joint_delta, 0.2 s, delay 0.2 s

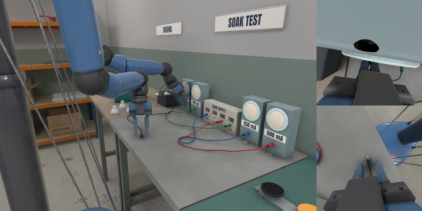R joints -43 2 84 -7 -102 153, 322 -29 22, -11 -28 -95, -93 36 0, 35. L joints -5 21 60 -2 -54 5, 657 174 48, 47 -1 -88, -2 -100 0, 11. Torso joints 770. Base. Camera 11 -802 392, 43 85 -29, 89 -46 -2

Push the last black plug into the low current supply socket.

R502499488500514500490 L500499501500498500524 B500500500
